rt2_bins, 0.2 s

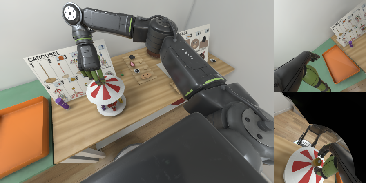R 435 -38 255, -1 0 -100, -98 20 1, 37, tips 15 21 124, 24 73 125, 6 73 125, -10 40 66, -21 39 59. L 331 484 397, -1 0 -100, -100 0 1, 96, tips 15 12 123, 21 -106 124, 4 -106 125, -13 -107 122, -28 -104 102. Base. Head -29 54. Camera 86 -31 582, 51 -28 -81, -48 -88 0

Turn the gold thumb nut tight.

0 128 128 129 128 129 132 156 128 128 128 128 128 128 128 128 128 128 128 128 128 128 128 128 128 128 128 128 128 0 128 128 128 128 128 128 128 128 128 128 128 128 128 128 128 128 128 128 128 128
